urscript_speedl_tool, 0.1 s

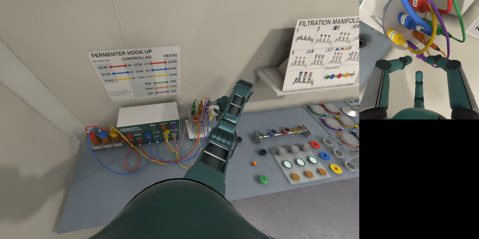R 204 585 563, -36 68 64, -28 -73 62, 37, tips 0 -27 153, 23 13 152, -23 13 152. Base. Camera 869, 0 79 61, 100 0 0

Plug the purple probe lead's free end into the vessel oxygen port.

speedl(in_tool([-0.005, 0.002, -0.003, 0.00, 0.00, 0.00]), a=5)
rq_move(192)
set_thumb([0.000, 0.000, 0.000])
set_index([0.000, 0.000, 0.000])
set_middle([0.000, 0.000, 0.000])
set_base([0.000, 0.000, 0.00])
